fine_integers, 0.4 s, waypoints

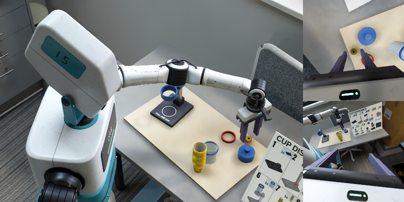R 254 -276 362, 49 61 -63, 57 -77 -31, 128. L 605 375 47, 0 0 -100, -78 -62 0, 55. Base. Camera 428 -928 1590, -11 68 -73, 99 14 -2
25424,-27567,36245,-23654,-5966,-9318,12800,60543,37474,4742,-28253,13676,11,5530,0,0,0

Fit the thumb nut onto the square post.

25326,-27616,36291,-23657,-5969,-9315,12800,60534,37484,2811,-28206,13863,-9,5530,-27,-2,4
